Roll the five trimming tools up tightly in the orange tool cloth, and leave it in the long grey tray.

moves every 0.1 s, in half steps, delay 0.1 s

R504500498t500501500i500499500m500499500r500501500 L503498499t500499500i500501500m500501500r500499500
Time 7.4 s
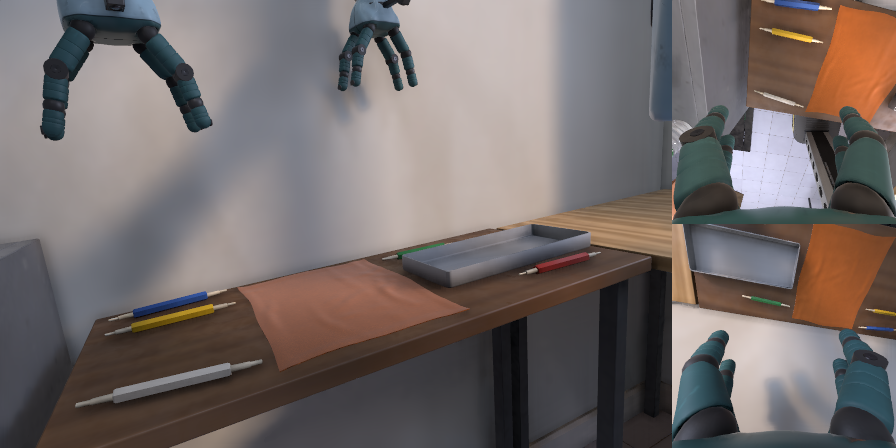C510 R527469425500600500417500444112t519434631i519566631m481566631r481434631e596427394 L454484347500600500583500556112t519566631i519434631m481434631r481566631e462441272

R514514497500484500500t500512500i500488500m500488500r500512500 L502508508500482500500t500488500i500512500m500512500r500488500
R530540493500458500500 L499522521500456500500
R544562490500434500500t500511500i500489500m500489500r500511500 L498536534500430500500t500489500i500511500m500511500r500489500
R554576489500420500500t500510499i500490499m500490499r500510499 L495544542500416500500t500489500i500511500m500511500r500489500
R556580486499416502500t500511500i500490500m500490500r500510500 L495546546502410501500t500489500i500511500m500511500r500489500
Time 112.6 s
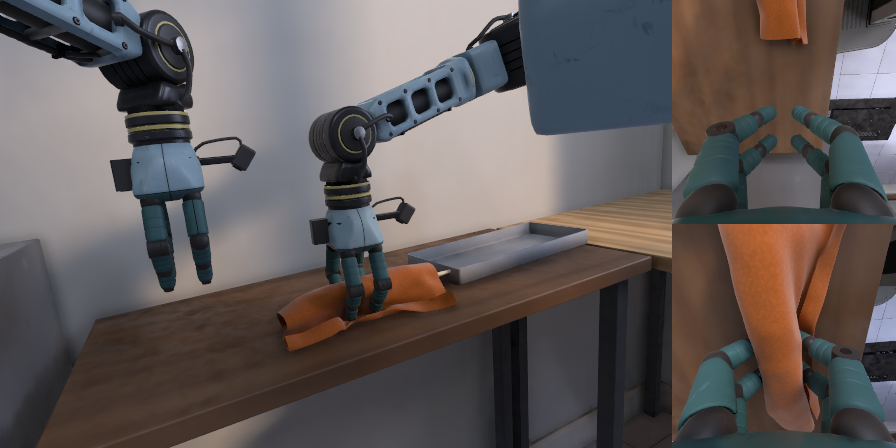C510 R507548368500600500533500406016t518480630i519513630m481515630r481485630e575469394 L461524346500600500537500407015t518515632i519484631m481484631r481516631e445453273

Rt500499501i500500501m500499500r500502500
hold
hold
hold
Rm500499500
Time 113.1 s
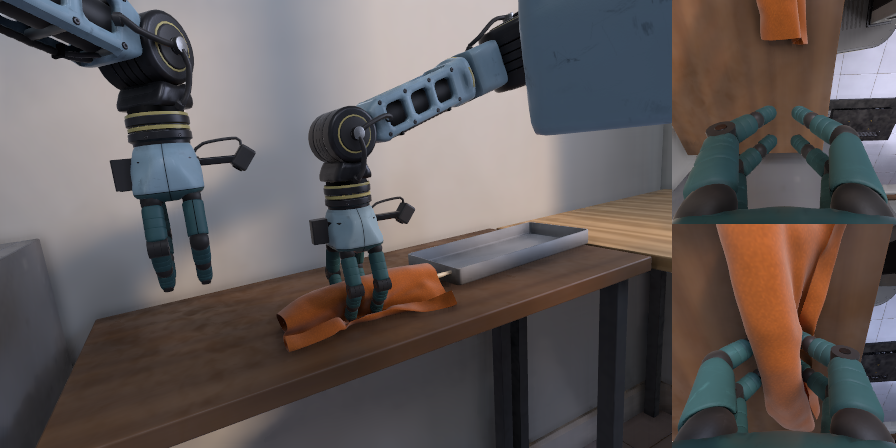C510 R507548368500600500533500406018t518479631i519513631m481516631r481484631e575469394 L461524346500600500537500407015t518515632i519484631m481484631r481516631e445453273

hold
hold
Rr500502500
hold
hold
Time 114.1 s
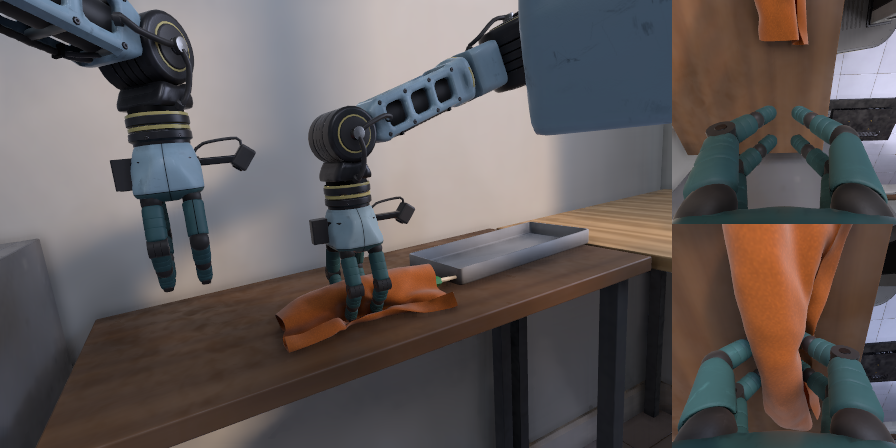C510 R507548368500600500533500406019t518479631i519513631m481516631r481484632e575469394 L461524346500600500537500407015t518515632i519484631m481484631r481516631e445453273

hold
hold
hold
hold
hold
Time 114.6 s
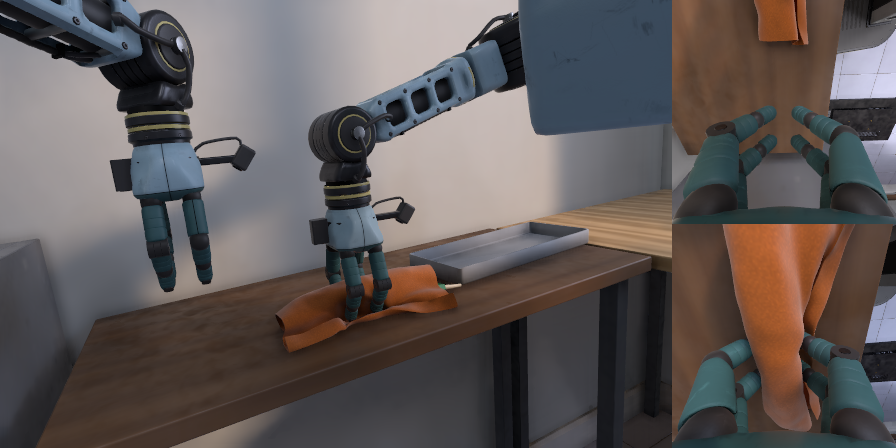C510 R507548368500600500533500406019t518479631i519513631m481516631r481484632e575469394 L461524346500600500537500407015t518515632i519484631m481484631r481516631e445453273

hold
hold
hold
hold
hold
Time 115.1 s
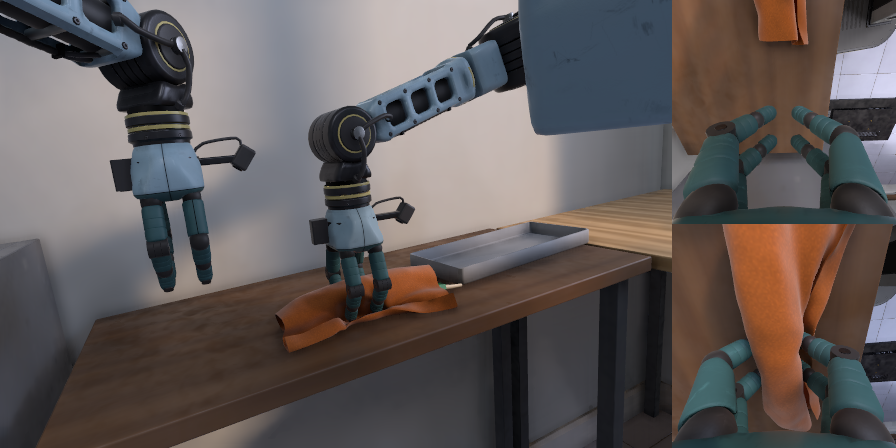C510 R507548368500600500533500406019t518479631i519513631m481516631r481484632e575469394 L461524346500600500537500407015t518515632i519484631m481484631r481516631e445453273

hold
hold
hold
hold
hold
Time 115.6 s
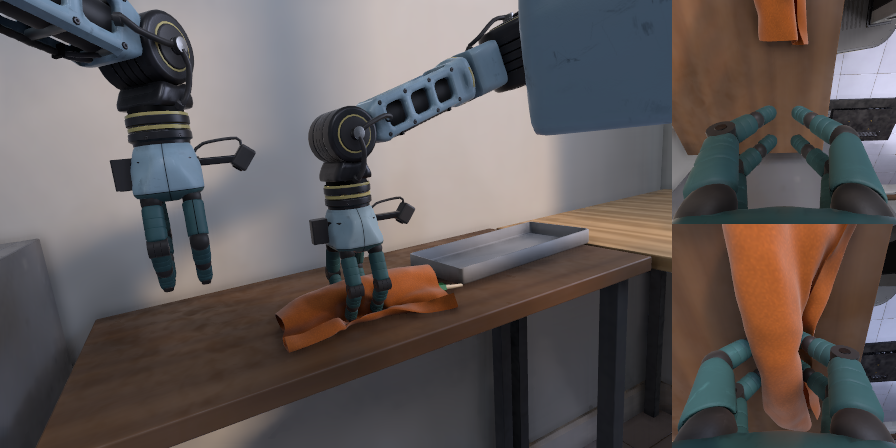C510 R507548368500600500533500406019t518479631i519513631m481516631r481484632e575469394 L461524346500600500537500407015t518515632i519484631m481484631r481516631e445453273

hold
hold
R504500497m500499500
Ri500502500m500501500r500499499
R505500496t500498500i500508501m500506501r500495500
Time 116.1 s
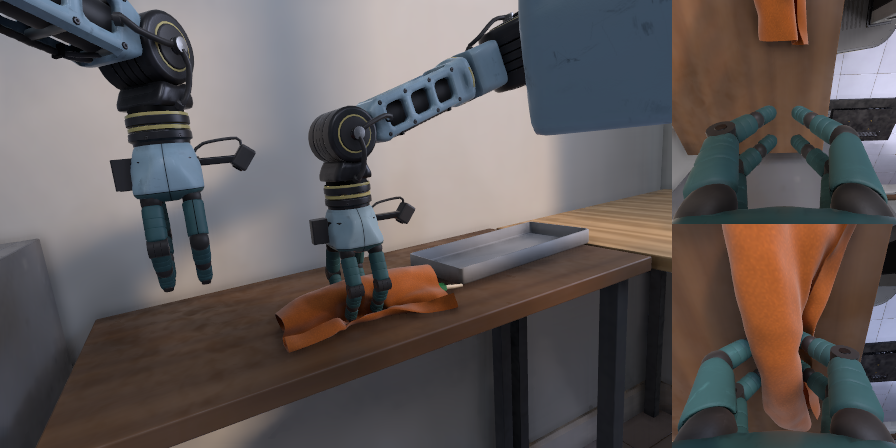C510 R507548368500600500533500406018t518479631i519513631m481516631r481484632e575469394 L461524346500600500537500407015t518515632i519484631m481484631r481516631e445453273

R503500495t500497500i500510501m500508501r500493500
R504500493t500494500i500514500m500511500r500490500
Rt500497500r500494500
R504500493t500495500i500514500m500512500r500492500
Rt500496500i500511500m500510500
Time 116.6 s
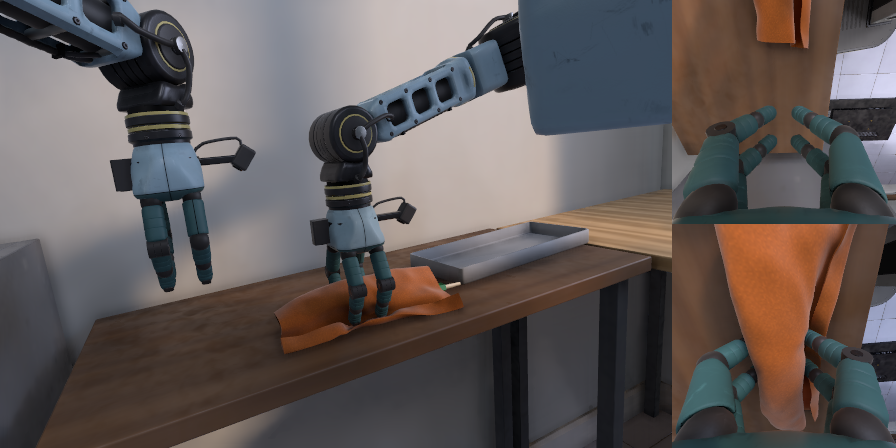C510 R507548368500600500533500406036t518474631i519526631m481526631r481475631e575469394 L461524346500600500537500407015t518515632i519484631m481484631r481516631e445453273

R506500494t500494500i500512499m500511499r500494500
Rt500494500i500510499m500510499r500494500
R505500496t500495500m500503500r500495500
R505500496t500494500i500502501m500501501r500492500
R503500495t500496500i500499501r500493500
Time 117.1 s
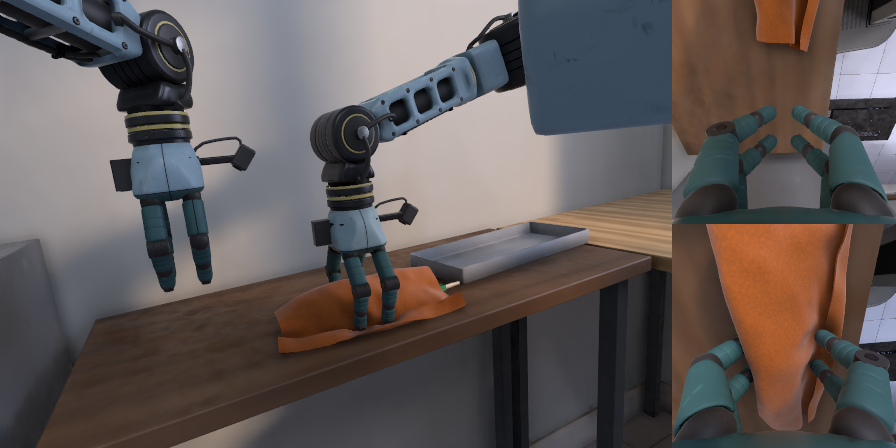C510 R508548367500600500533500406058t518466631i519540630m481538631r481467631e575469394 L461524346500600500537500407015t518515632i519484631m481484631r481516631e445453273

R503500495t500495500i500500501m500502501r500491500
R503500495m500503500r500494499
R505500496t500495500i500503500m500506500r500495500
R505500496i500503500m500507500r500498500
R505500496t500495500i500506500m500509500r500497500
